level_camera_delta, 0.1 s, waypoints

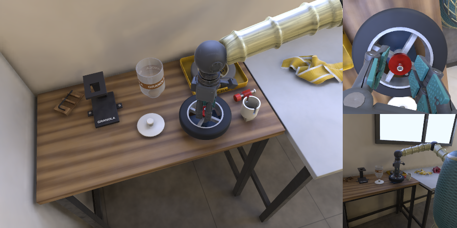R 75 721 511, -1 100 -1, -30 -1 -95, 47. Camera 1612, -5 82 56, 100 6 0

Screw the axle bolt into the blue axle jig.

R498494500
